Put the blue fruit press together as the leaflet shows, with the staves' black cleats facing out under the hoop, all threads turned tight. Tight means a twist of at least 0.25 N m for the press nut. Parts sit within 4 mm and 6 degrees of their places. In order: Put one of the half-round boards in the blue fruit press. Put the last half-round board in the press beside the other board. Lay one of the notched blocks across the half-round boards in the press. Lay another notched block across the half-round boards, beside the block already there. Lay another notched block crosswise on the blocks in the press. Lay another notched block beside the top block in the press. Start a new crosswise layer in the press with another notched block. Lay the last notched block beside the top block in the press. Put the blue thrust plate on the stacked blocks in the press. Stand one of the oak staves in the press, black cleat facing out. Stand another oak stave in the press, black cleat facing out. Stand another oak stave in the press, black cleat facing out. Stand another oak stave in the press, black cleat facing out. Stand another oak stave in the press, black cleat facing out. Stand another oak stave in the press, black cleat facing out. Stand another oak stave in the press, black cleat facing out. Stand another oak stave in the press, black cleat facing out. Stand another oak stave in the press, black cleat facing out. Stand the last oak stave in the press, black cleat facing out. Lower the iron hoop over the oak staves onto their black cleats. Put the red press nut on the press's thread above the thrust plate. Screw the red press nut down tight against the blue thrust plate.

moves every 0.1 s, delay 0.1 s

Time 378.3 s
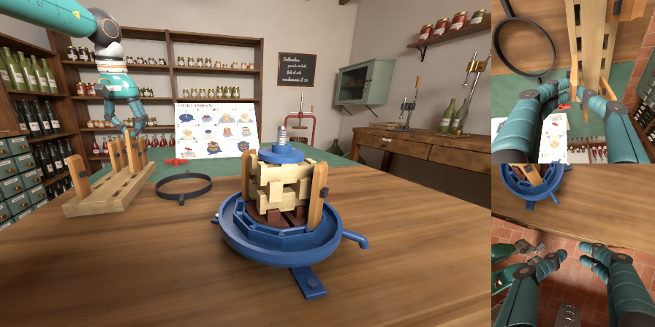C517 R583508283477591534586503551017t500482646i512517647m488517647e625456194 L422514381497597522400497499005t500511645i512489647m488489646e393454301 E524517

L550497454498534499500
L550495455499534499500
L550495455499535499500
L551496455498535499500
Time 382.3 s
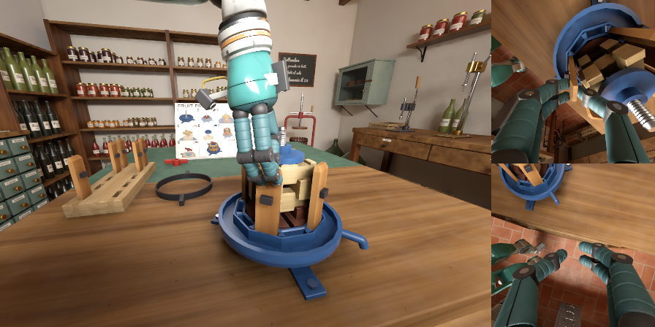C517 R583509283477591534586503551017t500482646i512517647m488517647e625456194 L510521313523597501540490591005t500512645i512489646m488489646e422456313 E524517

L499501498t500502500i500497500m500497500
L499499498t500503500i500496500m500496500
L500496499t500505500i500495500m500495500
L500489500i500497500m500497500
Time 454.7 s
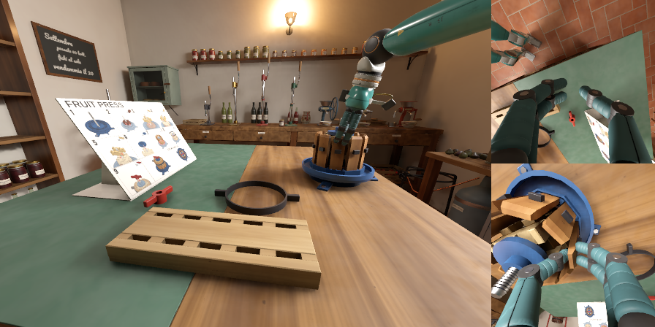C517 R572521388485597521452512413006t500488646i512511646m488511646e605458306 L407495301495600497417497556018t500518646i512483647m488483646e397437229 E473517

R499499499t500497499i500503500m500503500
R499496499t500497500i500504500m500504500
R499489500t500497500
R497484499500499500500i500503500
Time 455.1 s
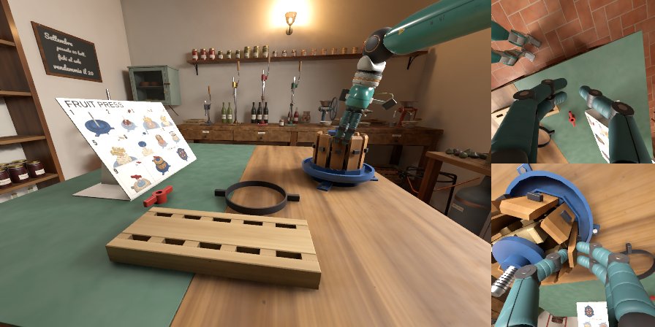C517 R571520388485597521452512413012t500485645i512514646m488514646e605458305 L407495301495600497417497556018t500518646i512483647m488483646e397437229 E473517

R482483496498493499500t500498500
R464487491497487498500m500501500
R448495488496482496500i500501500e476495512
R439503486496478495500e468497516
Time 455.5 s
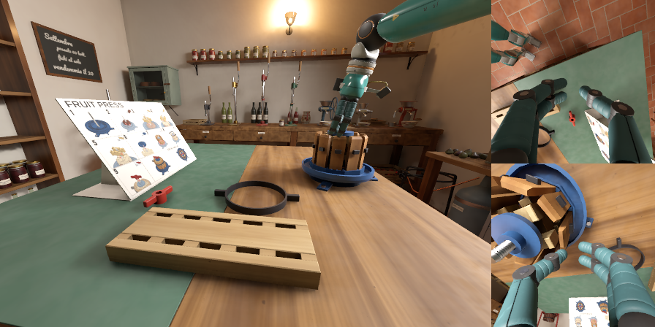C517 R563513386484597518462511408017t500482645i512516646m488516646e602456307 L407494301495600497417497556018t500518646i512483647m488483646e397437229 E473517

R436507485496477495500
R436508484496477495500
R435508484496477495500
R436508484497477494500
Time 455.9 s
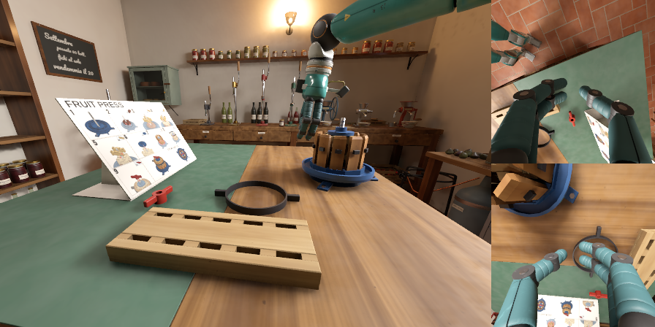C517 R536516379488599507495507400017t500482645i512517646m488516646e587456313 L407495301495600497417497556018t500518646i512483647m488483646e397437229 E473517

R437508484498477494500
R442508485499479495500
R450507487499482495500
R461505490499486496500
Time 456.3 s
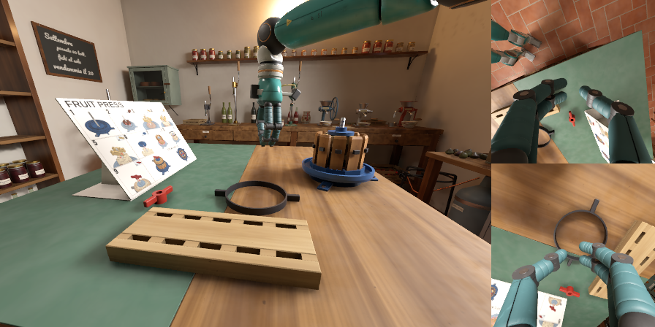C517 R510519371495600501529502404018t500482645i512517646m488516646e565459318 L407495301495600497417497556018t500518646i512483647m488483646e397437229 E473517

R472503493500490498500
R483503496500494499500
R492502498500497499500
hold
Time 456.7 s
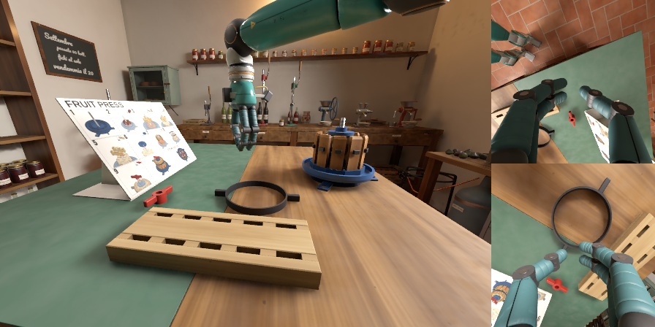C517 R496521368500600500545500411018t500482645i512517646m488516646e552461318 L407495301495600497417497556018t500518646i512483647m488483646e397437229 E473517

hold
B501500499
B501502493
B502506481
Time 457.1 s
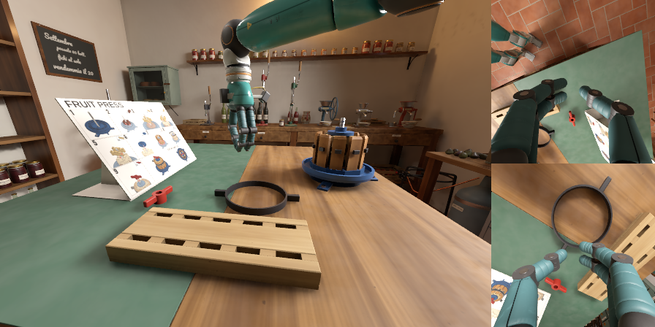C517 R496521368500600500545500411018t500482645i512517646m488516646e551461318 L407495301495600497417497556018t500518646i512483647m488483646e397437229 E473517

B503511467
B505515455
B506518446
B507521437
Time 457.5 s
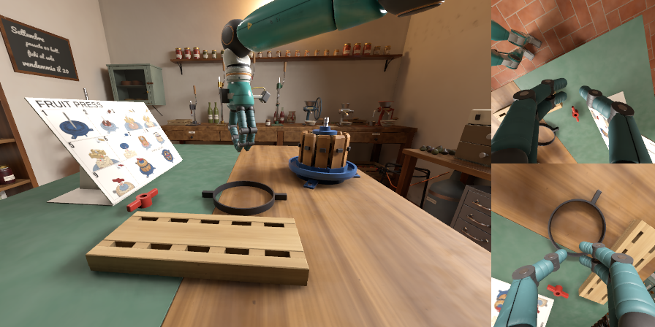C517 R496521368500600500545500411018t500482645i512517646m488516646e551461318 L407495301495600497417497556018t500518646i512483647m488483646e397437229 E473517

B508523430
B508524426
B508524425
B508523428
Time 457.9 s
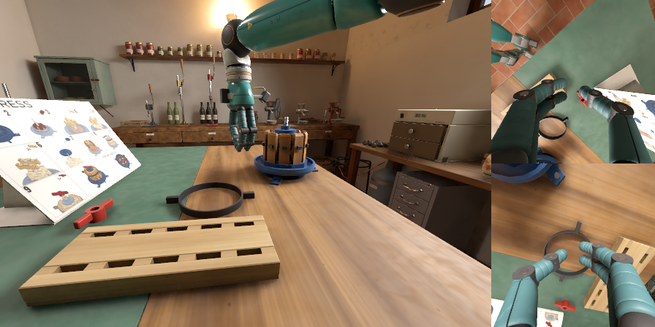C517 R496521368500600500545500411018t500482645i512517646m488516646e551461318 L407495301495600497417497556018t500518646i512483647m488483646e397437229 E473517

B508522431
B508520436
B507518444
B505515455
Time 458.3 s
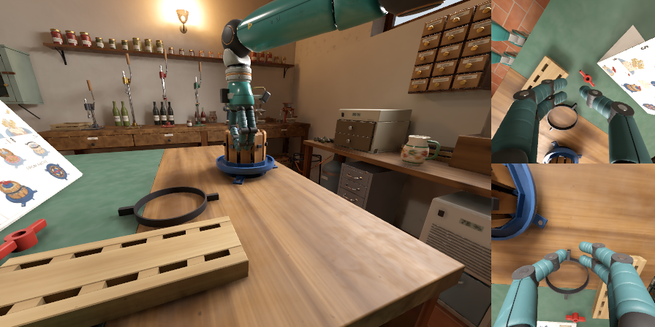C517 R496521368500600500545500411018t500482645i512517646m488516646e552461317 L407495301495600497417497556018t500518646i512483647m488483646e396437231 E473517

B503511467
B501506480
hold
hold
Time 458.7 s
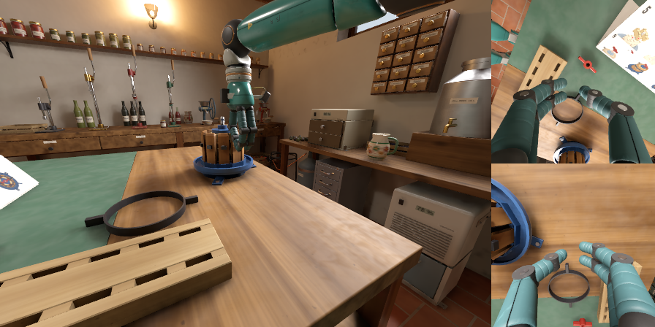C517 R496521368500600500545500411018t500482645i512517646m488516646e551461318 L407495301495600497417497556018t500518646i512483647m488483646e397437229 E473517

R500500500
hold
hold
hold
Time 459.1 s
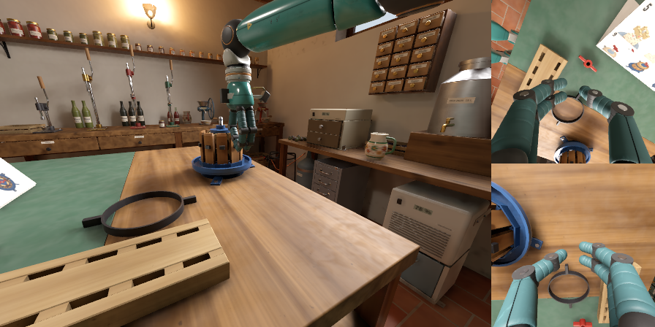C517 R496521368500600500545500411018t500482645i512517646m488516646e551461317 L407495301495600497417497556018t500518646i512483647m488483646e397437229 E473517

hold
R500502500 L500502500
R500513500499500499500e502511506 L499512501499500499500e493514505
R500525500498500499500e506522514 L499523502498500499500e484530509
R500533500497500499500e511530519 L499531502497500499500e479540510
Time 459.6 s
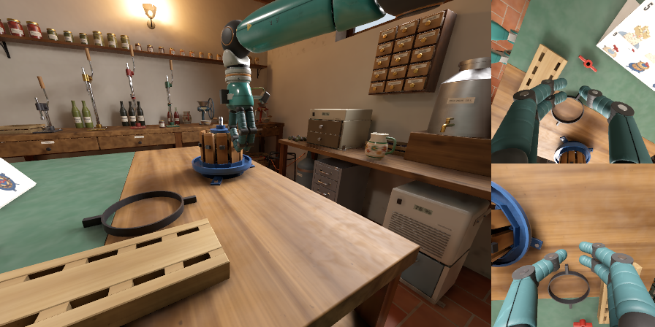C517 R496522368500600500545500411018t500482645i512517646m488516646e551462318 L407496301495600497417498556018t500518646i512483647m488483646e396438229 E473517

R499525502e514528518 L499526501e479540506
R500520500501500501500e514528515 L500521499501500501500e481539504
R500514499e512525512 L501515498e486534503
R500512500e510525510 L501513499501500501500e488533503
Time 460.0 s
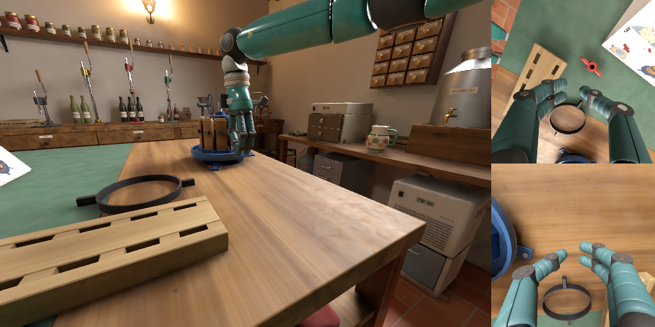C517 R496523368501600497545497411018t500482645i512517646m488516646e556462326 L407496302496600494417500556018t500518646i512483647m488483646e387443234 E473517

R500512500501500500500e508528509 L501513499501500501500e490536505
R500506501502500501500e507524508 L500507499e491532505
R499497501e503512504 L500499499501500500500e496520503
R500496500e500503501 Le499507501
